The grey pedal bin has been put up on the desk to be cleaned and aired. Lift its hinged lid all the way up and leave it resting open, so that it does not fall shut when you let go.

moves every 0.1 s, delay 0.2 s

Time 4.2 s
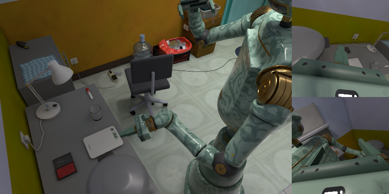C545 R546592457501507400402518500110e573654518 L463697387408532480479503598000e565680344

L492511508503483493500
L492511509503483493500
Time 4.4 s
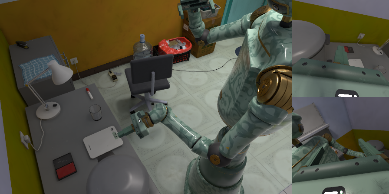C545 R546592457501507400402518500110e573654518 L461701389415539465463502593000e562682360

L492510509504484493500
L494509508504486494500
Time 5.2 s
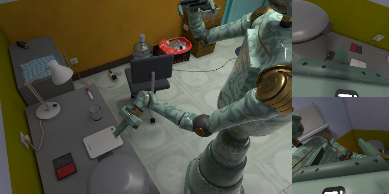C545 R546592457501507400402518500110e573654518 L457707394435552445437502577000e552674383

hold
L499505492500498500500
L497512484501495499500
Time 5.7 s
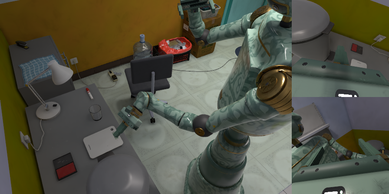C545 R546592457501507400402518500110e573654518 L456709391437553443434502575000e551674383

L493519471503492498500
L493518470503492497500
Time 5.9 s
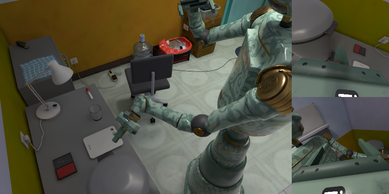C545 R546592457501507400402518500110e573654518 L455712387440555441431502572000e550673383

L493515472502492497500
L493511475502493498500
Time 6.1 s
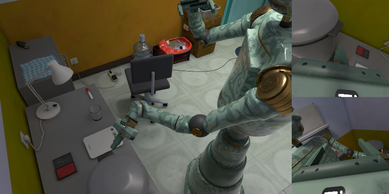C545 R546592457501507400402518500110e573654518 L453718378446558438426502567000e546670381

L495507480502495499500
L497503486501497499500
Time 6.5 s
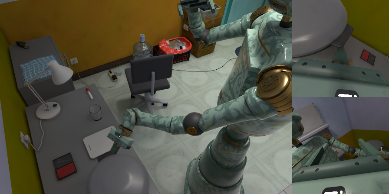C545 R546592457501507400402518500110e573654518 L450721370452560436421502561000e541666380

L500480500
L501474500
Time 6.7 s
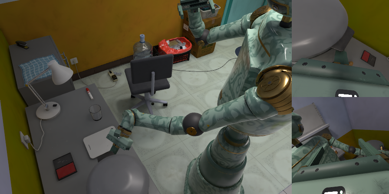C545 R546592457501507400402518500110e573654518 L450719369453560436420502561000e541667379

L501465498500499501500
L503457495
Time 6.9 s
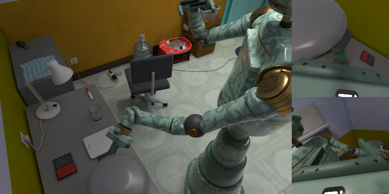C545 R546592457501507400402518500110e573654518 L450713369453560436421502561000e543668378

L505452491
L507450487
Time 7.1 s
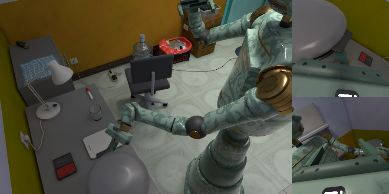C545 R546592457502507400402518500110e573654518 L451705368453560436420501560000e544670377

L509449483500500501500
L511450481
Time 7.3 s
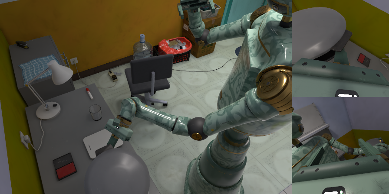C545 R546592457502507400402518500110e573654518 L452694366453560436420501560000e546671377

L513452477
L514454473
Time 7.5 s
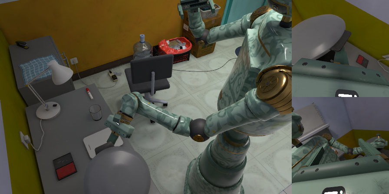C545 R546592457502507400402518500110e573654518 L454686363452560436420500561000e546672376

L517457469499500501500
L519461466
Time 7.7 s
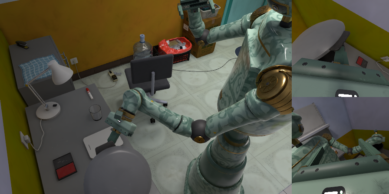C545 R546592457502507400402518500110e573654518 L457674356452560437421500561000e547672374

L521464463
L522467461
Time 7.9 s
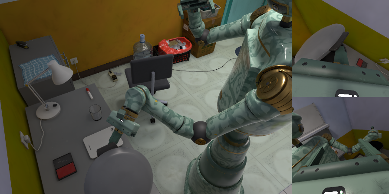C545 R546592457502507400402518500110e573654518 L461665349451560437421500561000e547673372

L523472460
L523477459499499501500
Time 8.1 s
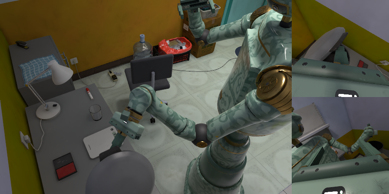C545 R546592457502507400402518500110e573654518 L466658341451560437421500561000e547673369

L522482461e504502479
L521487464
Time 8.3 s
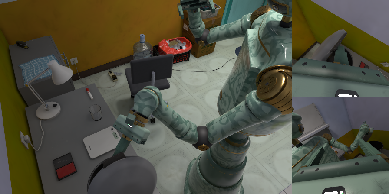C545 R546592457502507400402518500110e573654518 L471653332450559436421499561000e548674366

L518492468500500500500
L516495472
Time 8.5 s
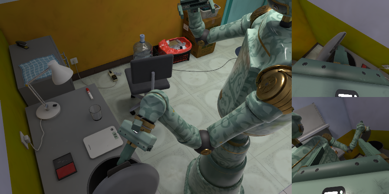C545 R546592457501507400402518500110e573654518 L475650324450559436421499561000e549674362

L513497477
L511497481500500501500
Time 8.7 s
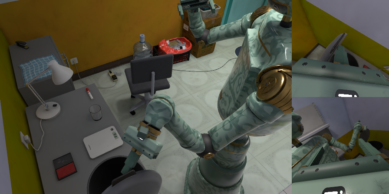C545 R546592457501507400402518500110e573654518 L478649320450559436421499561000e549674360

L509498486
L506499489
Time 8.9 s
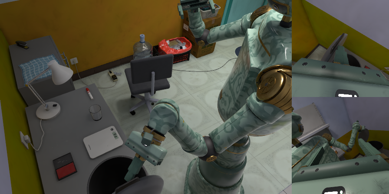C545 R546592457501507400402518500110e573654518 L481648314450559437421499561000e551675356

L504499493
L503499496
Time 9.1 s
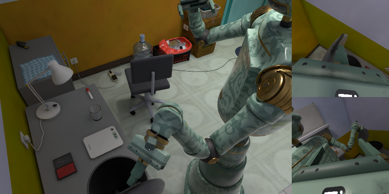C545 R546592457501507400402518500110e573654518 L482648311449559437421498561000e552675355

hold
hold
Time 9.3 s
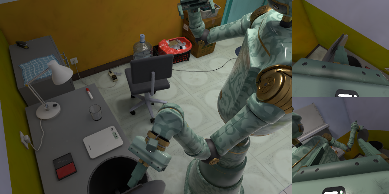C545 R546592457501507400402518500110e573654518 L482648311449559437421498562000e552675354

L502500497
hold
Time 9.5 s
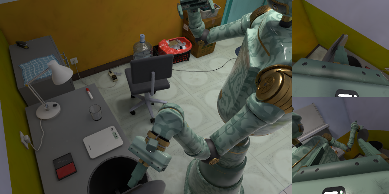C545 R546592457501507400402518500110e573654518 L483648311449559437421498562000e552675354

L501499500
L499499509
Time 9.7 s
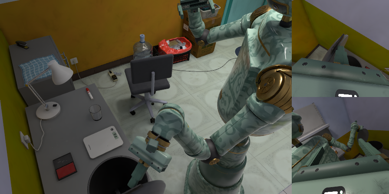C545 R546592457502507400402518500110e573654518 L483648311449559437421498562000e552675354

L495497521500499500540
L490495537500500500540
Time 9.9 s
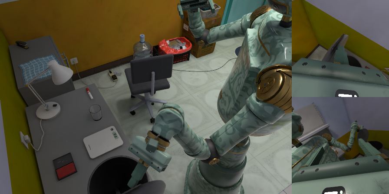C545 R546592457502507400402518500110e573654518 L482648312450559437421498561000e551675355

L487495549500500500540
L486495554500500500540
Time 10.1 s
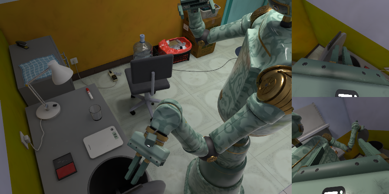C545 R546592456502507400402518500110e573654518 L481647317450559436421498561028e551675357

L486495552500500500540
L487494546500500500530
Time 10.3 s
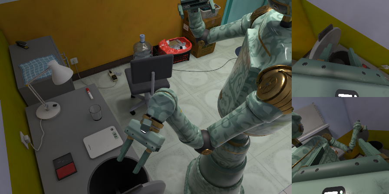C545 R546592457501507400402518500110e573654518 L477646331450559436421498561080e547673368

L490495539
L492497530
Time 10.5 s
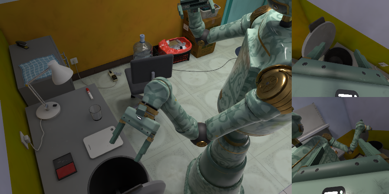C545 R546592457501507400402518500110e573654518 L474645342450559436421499561110e545671374

L495498520
L498499510
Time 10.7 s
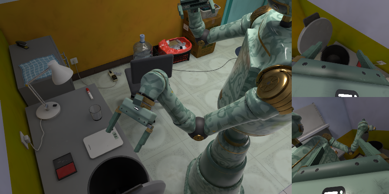C545 R546592457501507400402518500110e573654518 L472644349450558436421499561110e544669378

hold
hold
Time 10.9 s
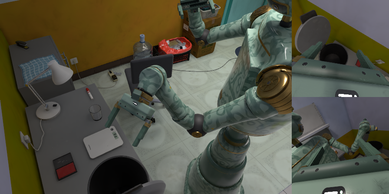C545 R546592457501507400402518500110e573654518 L472644351450559436421499561110e544669380

hold
hold
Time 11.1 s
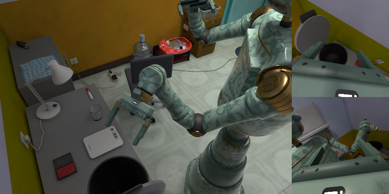C545 R546592457501507400402518500110e573654518 L472644351450559436421499561110e544669380

hold
hold
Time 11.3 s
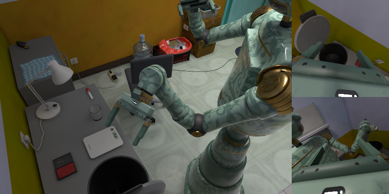C545 R546592457501507400402518500110e573654518 L472644351450559436421499561110e544669380

hold
hold
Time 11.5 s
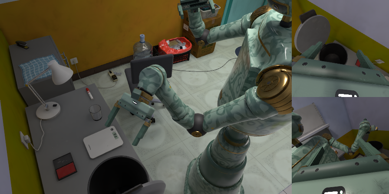C545 R546592457501507400402518500110e573654518 L472644351450559436421499561110e544669380

hold
hold
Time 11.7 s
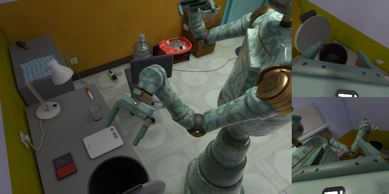C545 R546592457501507400402518500110e573654518 L472644351450559436421499561110e544669380

hold
hold
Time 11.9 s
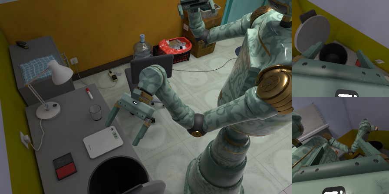C545 R546592457501507400402518500110e573654518 L472644351450559436421499561110e544669380

done
